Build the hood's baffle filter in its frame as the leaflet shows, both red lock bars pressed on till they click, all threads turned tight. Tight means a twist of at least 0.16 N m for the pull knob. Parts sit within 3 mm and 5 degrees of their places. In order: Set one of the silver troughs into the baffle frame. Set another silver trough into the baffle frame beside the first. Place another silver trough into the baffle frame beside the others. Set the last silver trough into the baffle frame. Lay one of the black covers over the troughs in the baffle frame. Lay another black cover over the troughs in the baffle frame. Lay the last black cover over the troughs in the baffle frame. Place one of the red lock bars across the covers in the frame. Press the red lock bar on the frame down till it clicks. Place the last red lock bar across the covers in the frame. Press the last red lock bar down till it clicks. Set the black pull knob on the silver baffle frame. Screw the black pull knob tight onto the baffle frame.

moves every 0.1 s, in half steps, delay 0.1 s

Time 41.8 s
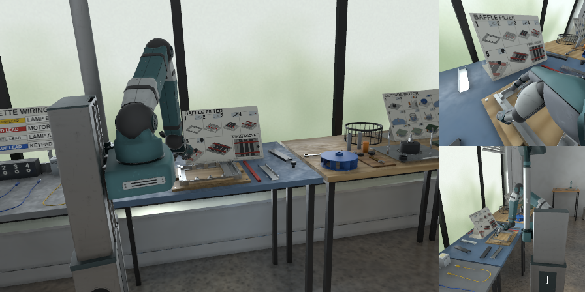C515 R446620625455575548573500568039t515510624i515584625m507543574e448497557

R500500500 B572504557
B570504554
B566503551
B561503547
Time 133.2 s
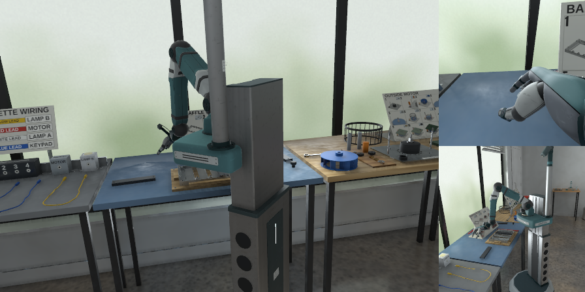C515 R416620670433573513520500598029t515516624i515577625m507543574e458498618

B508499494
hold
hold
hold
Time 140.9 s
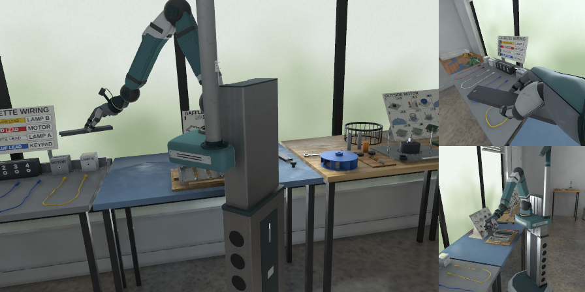C515 R359563578441570460444500583022t515521624i516571625m507545563e467463564

R464436452498490501500
R473452463498492501500
R482470478
R491486489
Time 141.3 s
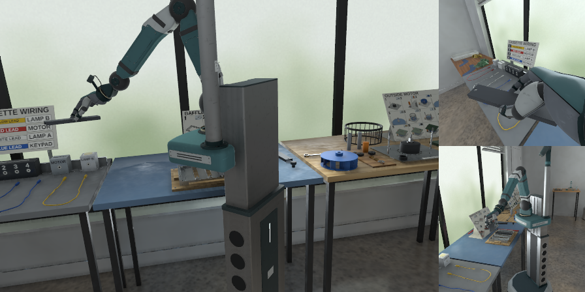C515 R354553571443569456440500580022t516521624i516571625m507545563e470462561

hold
hold
hold
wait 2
Rt500514498i501486497 B500500497
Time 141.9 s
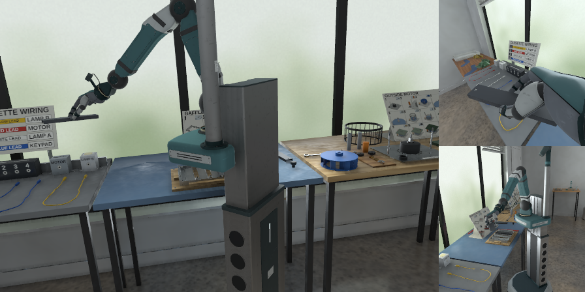C515 R353552570443569456439500580022t516521624i516571625m507545563e470462561

B500500492
B500500485
B500500478
R501500502 B500500471
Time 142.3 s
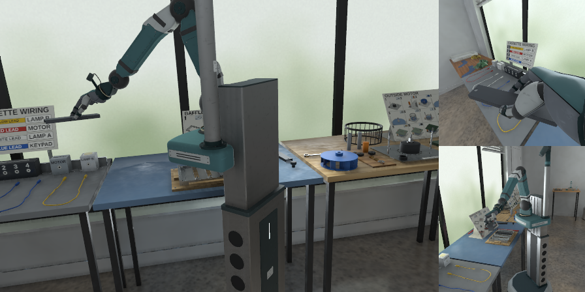C515 R354552576441569458442500582022t515521625i515571625m507545563e471462563

B500500465
B500500459
B500500454
B499500449
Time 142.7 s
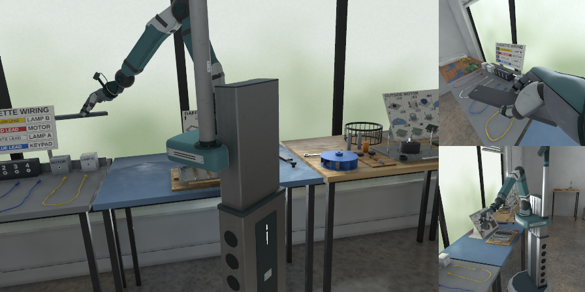C515 R357552590437569464450500587022t515521625i515571625m507545563e472462565

R501500502 B499500443
B499500437
B500500433
R500500503 B499500430
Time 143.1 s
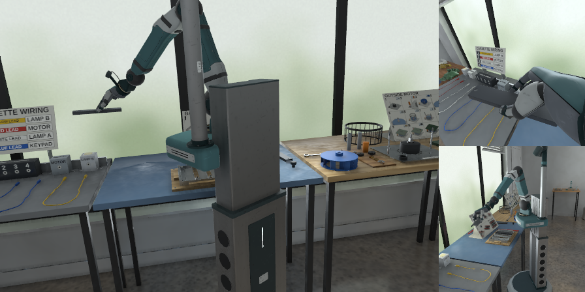C515 R366552614432569475466500594022t515521625i515571625m507545563e475462570

B499500426
B499500421
B499500417
B499500416
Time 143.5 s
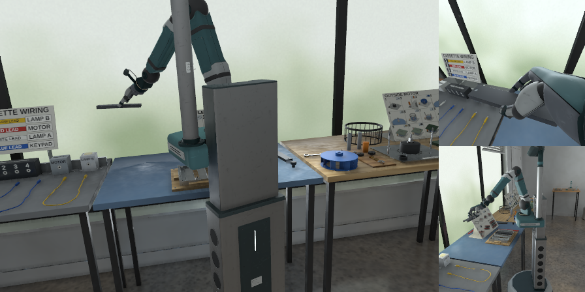C515 R386552646428569492490500599022t515521625i515571625m507545563e481462578

B499500414
R503498500 B499500412
B499499410
B499499409
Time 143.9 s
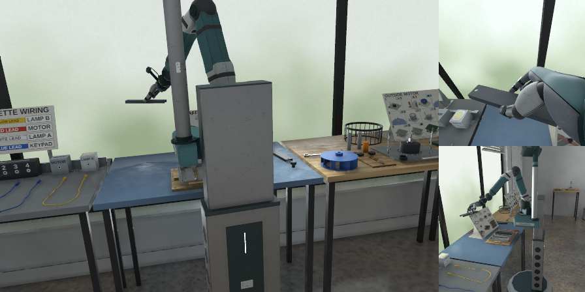C515 R410552669428569508512500599022t515521625i515571625m507545563e487462581

B499499409
B499499409
B499499410
B499499411
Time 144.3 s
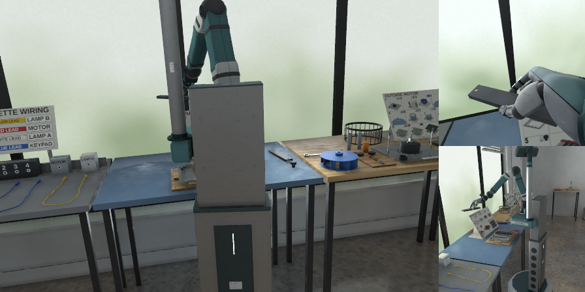C515 R449552692434569529540500592022t515521625i515571625m507545563e498462585

B499499412
B499499414
B498499417
B498499420
